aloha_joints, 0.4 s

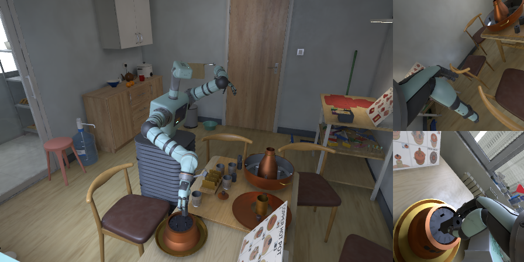R joints 88 94 -98 66 97 -78 110, 489 -699 905, 0 0 -100, 5 -100 0, 22, tips 13 22 104, 18 56 105, 3 57 105. L joints 129 17 87 124 34 143 8, 350 445 1103, 0 0 -100, -100 9 0, 81, tips 13 10 103, 18 -89 104, 3 -90 105. Torso joints 180. Base. Camera 876 -1447 1658, -36 83 -42, 92 39 -1
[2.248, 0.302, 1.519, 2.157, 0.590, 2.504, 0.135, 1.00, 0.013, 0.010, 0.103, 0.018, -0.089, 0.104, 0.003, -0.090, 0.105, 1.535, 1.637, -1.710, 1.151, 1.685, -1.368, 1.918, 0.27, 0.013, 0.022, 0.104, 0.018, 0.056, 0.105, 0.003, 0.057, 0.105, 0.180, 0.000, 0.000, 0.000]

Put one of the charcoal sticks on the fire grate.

[2.248, 0.302, 1.519, 2.157, 0.590, 2.504, 0.135, 1.00, 0.013, 0.010, 0.103, 0.018, -0.089, 0.104, 0.003, -0.090, 0.105, 1.492, 1.620, -1.718, 1.148, 1.666, -1.316, 1.931, 0.09, 0.013, 0.035, 0.101, 0.017, 0.048, 0.103, 0.003, 0.051, 0.103, 0.180, 0.000, 0.000, 0.000]
